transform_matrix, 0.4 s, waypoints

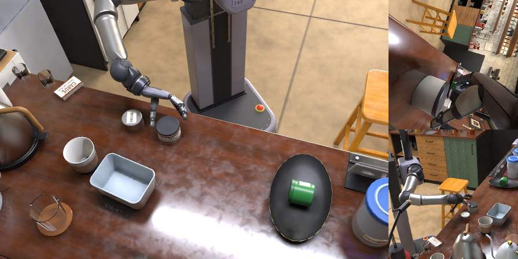R 392 -407 61, 79 -15 -60, 24 97 7, 81, tips 13 -10 103, 18 89 104, 3 90 106, -11 90 102. Camera 1085 -567 1024, -54 18 -82, 42 90 -7
matrix: -0.567 0.236 0.789 0.392 0.193 0.969 -0.152 -0.407 -0.801 0.067 -0.595 0.061; gripper: 0.081; thumb: 0.013 -0.010 0.103; index: 0.018 0.089 0.104; middle: 0.003 0.090 0.106; ring: -0.011 0.090 0.102

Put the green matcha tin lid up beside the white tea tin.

matrix: -0.567 0.373 0.734 0.436 0.496 0.867 -0.057 -0.379 -0.658 0.332 -0.676 0.111; gripper: 0.076; thumb: 0.013 0.001 0.106; index: 0.018 0.085 0.106; middle: 0.003 0.088 0.105; ring: -0.011 0.086 0.102
